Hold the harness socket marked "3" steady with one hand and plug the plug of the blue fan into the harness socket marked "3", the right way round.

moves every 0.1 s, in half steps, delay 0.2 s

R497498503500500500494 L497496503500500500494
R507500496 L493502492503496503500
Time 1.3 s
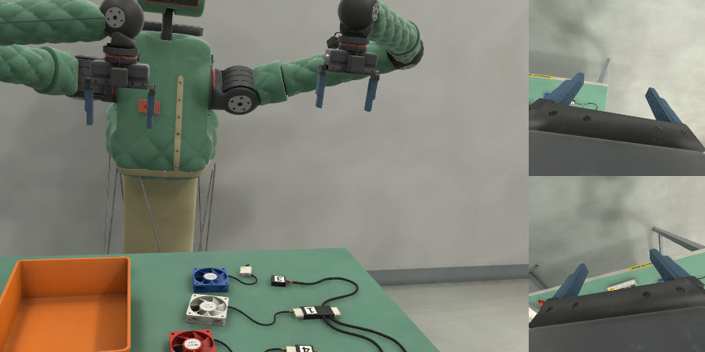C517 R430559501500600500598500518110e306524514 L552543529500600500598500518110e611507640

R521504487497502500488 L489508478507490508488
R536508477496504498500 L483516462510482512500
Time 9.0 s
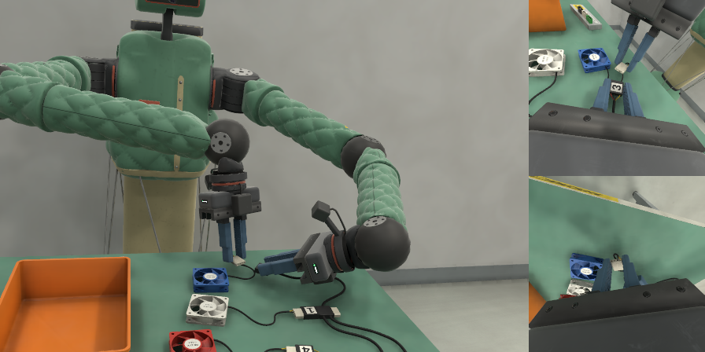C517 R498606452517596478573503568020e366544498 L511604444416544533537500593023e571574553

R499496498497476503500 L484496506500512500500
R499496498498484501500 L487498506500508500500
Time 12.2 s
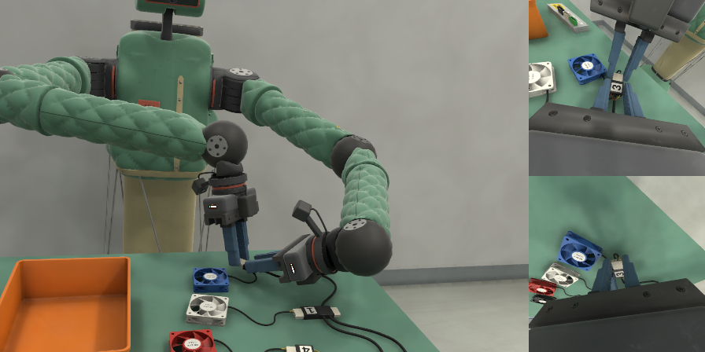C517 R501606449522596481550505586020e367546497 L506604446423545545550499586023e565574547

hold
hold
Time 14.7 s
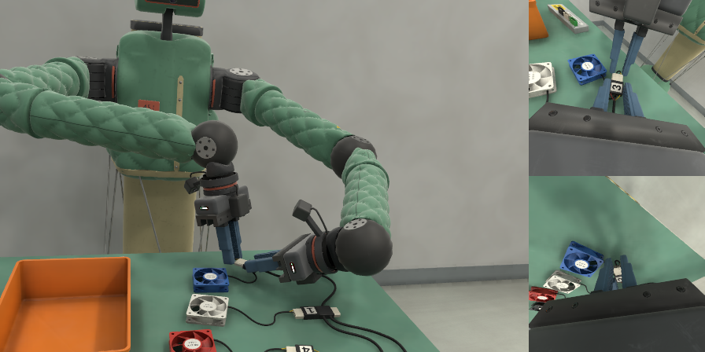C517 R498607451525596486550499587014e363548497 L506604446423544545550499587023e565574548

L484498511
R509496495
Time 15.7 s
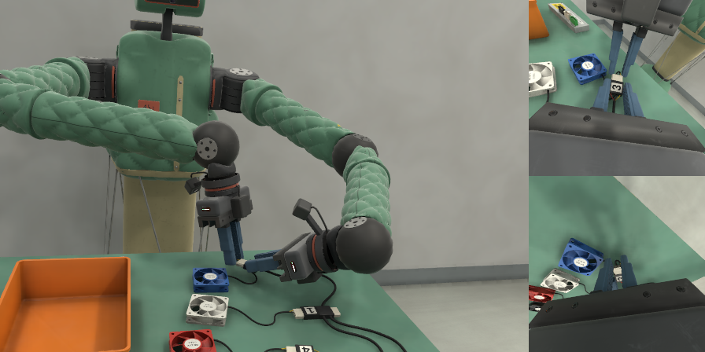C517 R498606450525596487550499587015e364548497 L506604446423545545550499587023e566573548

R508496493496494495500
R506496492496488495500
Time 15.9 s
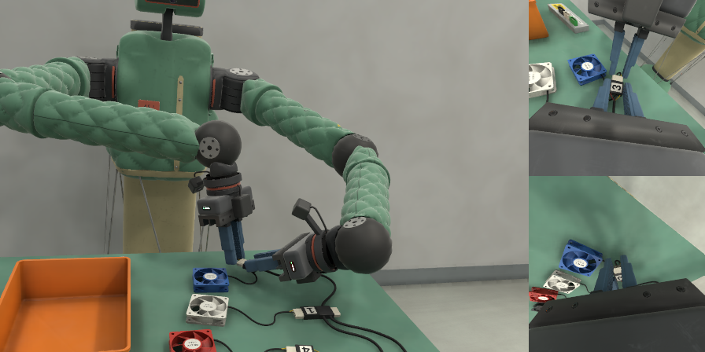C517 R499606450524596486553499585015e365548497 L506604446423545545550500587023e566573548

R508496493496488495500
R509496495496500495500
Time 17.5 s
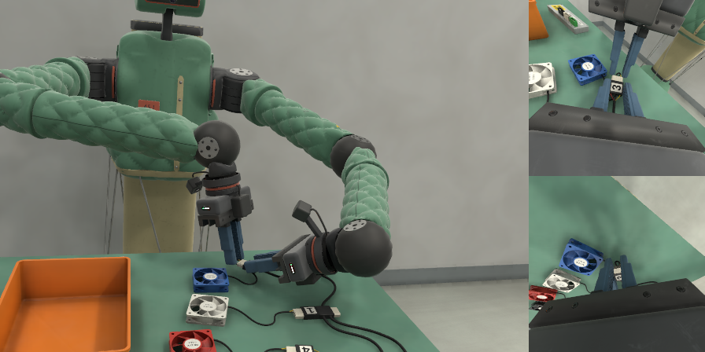C517 R498606451525596486551499586014e363548497 L506604445423544546551499586023e564573547

R463456521 L497514503
R467444520 L497514503
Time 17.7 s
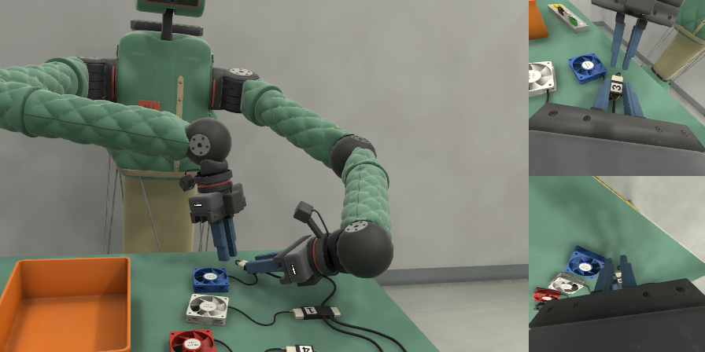C517 R494605453526596486551499586019e358548498 L506605445423544546551499586023e564574547

R472438516 L500510503
R478442514e490474503 L498504501
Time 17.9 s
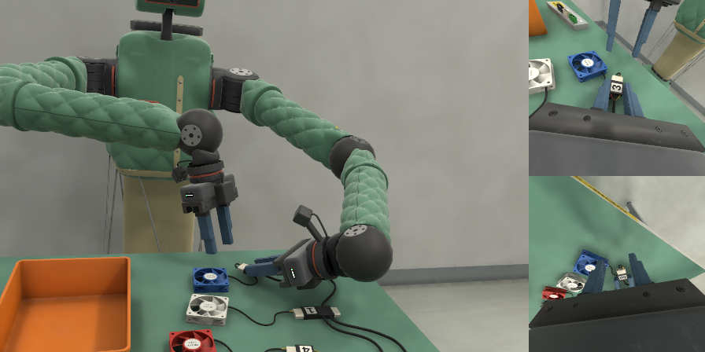C517 R490601455526595486550499586042e354546498 L506607445423544546551499586023e564574547

R484452511e497478503 L498500501
R488464508e503494500 L497500503500500500513
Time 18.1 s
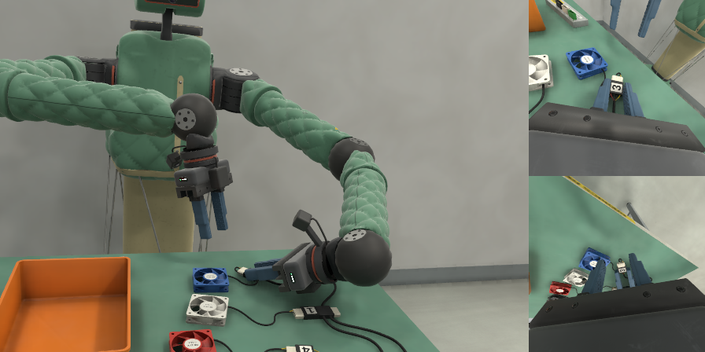C517 R487595457526595486551499586042e350543498 L507608445423544546551499586023e564575547

Re509508498
R496492501
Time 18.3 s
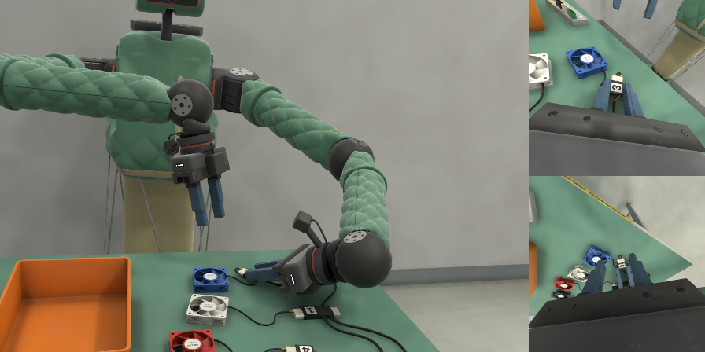C517 R485589458526595486551499586042e349539499 L507609445423544546551499586023e564576547

hold
hold
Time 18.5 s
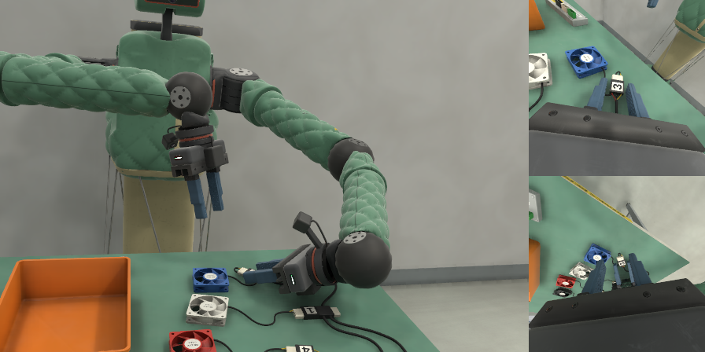C517 R485587458526595486551499586042e348538499 L507609445423544546551499586034e564576547

hold
hold
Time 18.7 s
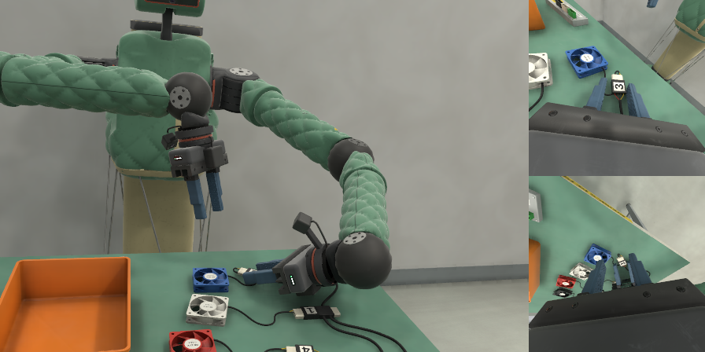C517 R485587458526595486551499586042e348538499 L506609445423543546551499586036e564576547

L498484501
L500470500
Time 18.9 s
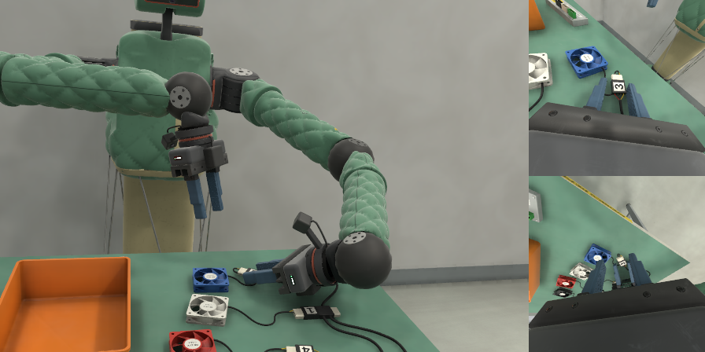C517 R485587458526596486551499586042e348538499 L507609445423543546551499586036e564576547

L509450495
L521440490499500498524e471472475
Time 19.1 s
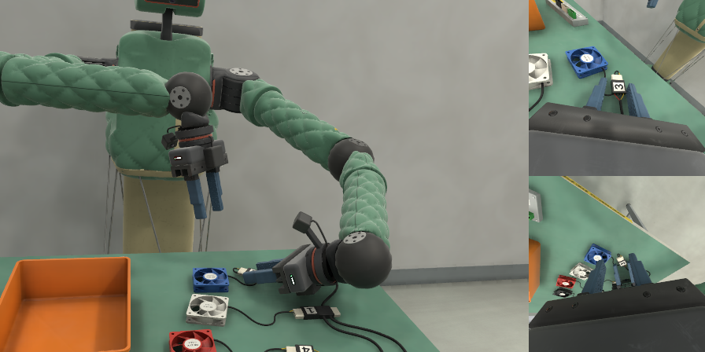C517 R485587458526596486550499586042e348538499 L507608445423543546551499586036e564575547

L528436487e465464472
L531440484500500500500
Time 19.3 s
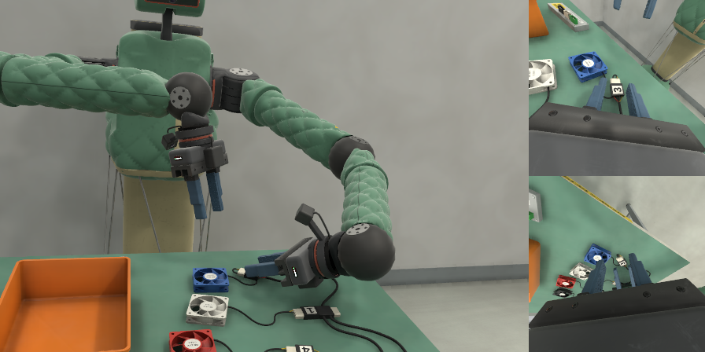C517 R485587458526596486550499586042e348538499 L508603444423544546551499586036e564573547

L528456487
L522470489
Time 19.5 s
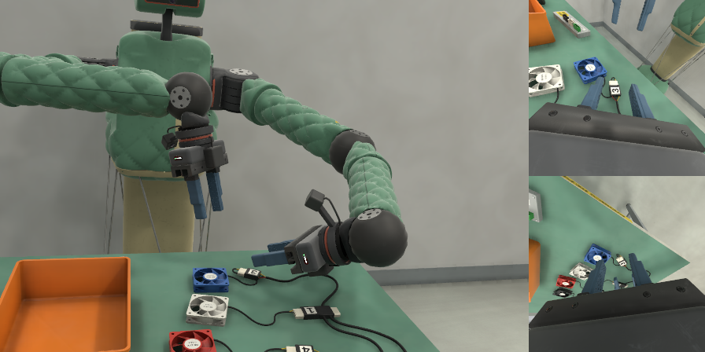C517 R485587458526596486550499586042e348538499 L511597443423544545550499586056e563569545

L512484495
hold
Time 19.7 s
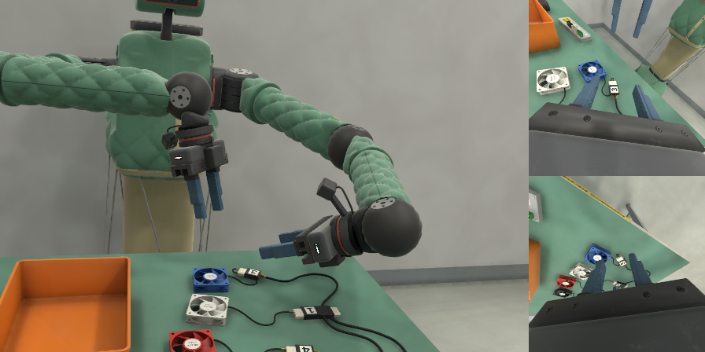C517 R485587458526596486550499586042e348538499 L515592441423544546551499586060e561566544

hold
hold
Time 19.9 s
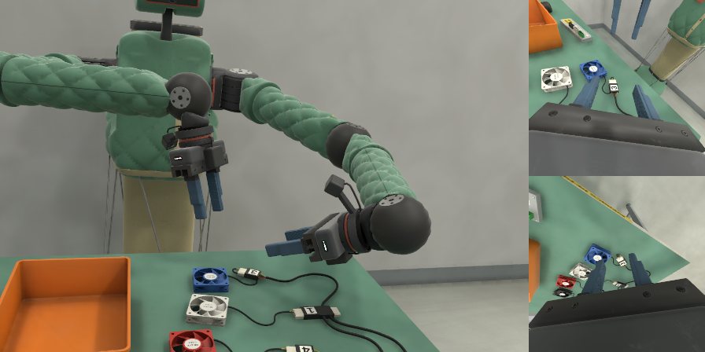C517 R485587458526596486550499586042e348538499 L516590440423544546550499586060e560565543

hold
hold
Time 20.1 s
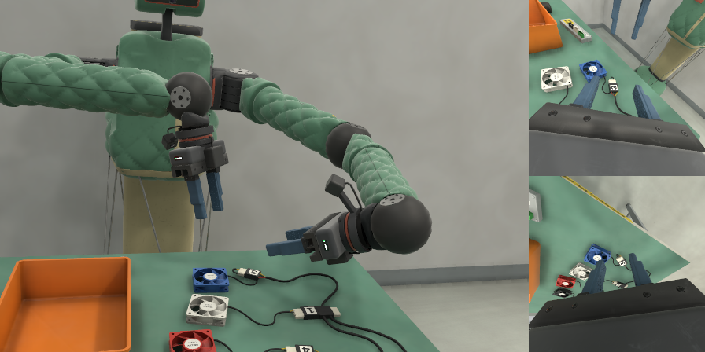C517 R485587458526596486550499586042e348538499 L516590440423544546551499586060e560565543

hold
hold
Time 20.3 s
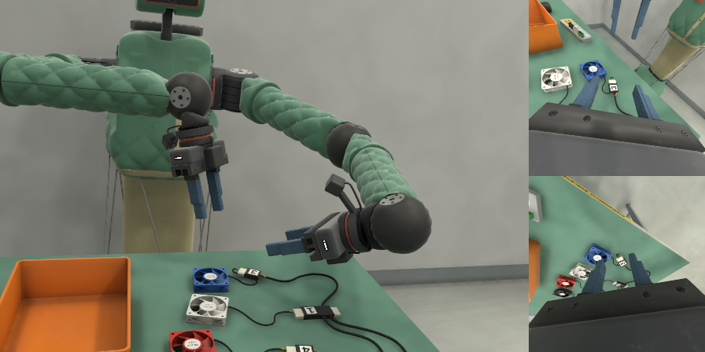C517 R485587458526596486550499586042e348538499 L516590440423544546551499586060e560565543

hold
hold
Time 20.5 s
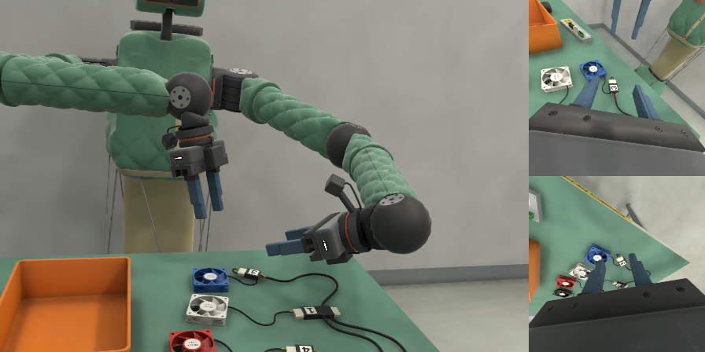C517 R485587458526596486550499586042e348538499 L516590440423544546551499586060e560565543

hold
hold
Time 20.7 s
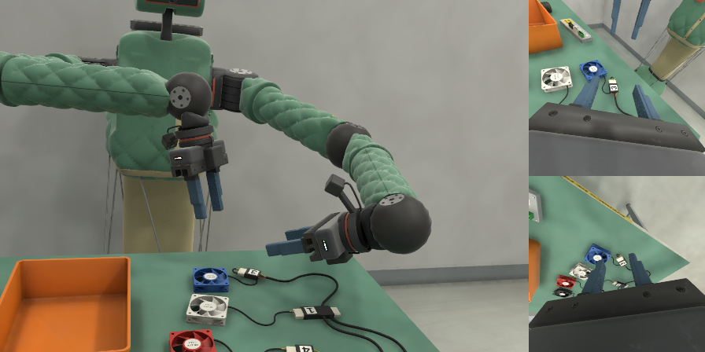C517 R485587458526596486550499586042e348538499 L516590440423544546551499586060e560565543

done
